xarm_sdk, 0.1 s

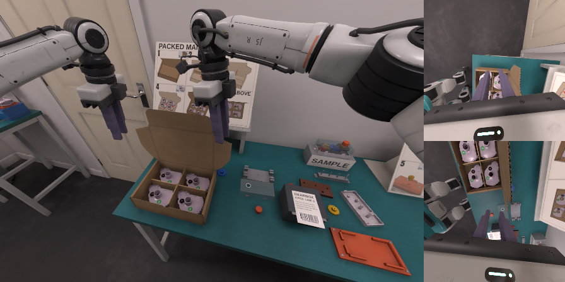R 512 -28 289, -8 -14 -99, 86 -50 0, 26. L 546 300 274, -1 11 -99, 100 -1 -1, 25. Base. Head 0 39. Camera 155 1 564, 77 1 -64, 1 -100 0
right.set_servo_cartesian([511.5, -27.8, 289.4, -179.9, 9.4, 59.7])
right.set_gripper_position(170)
left.set_servo_cartesian([546.4, 299.8, 274.5, -179.6, -6.2, 89.2])
left.set_gripper_position(163)
base.move(0.0, 0.0, 0.0)
head.move(0.4, 39.5)

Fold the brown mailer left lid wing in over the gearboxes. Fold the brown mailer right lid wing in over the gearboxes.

right.set_servo_cartesian([536.1, -33.6, 285.4, -179.9, 8.3, 73.2])
left.set_servo_cartesian([596.1, 280.9, 280.4, -179.9, -7.7, 78.8])
base.move(-0.1, 0.0, 0.0)
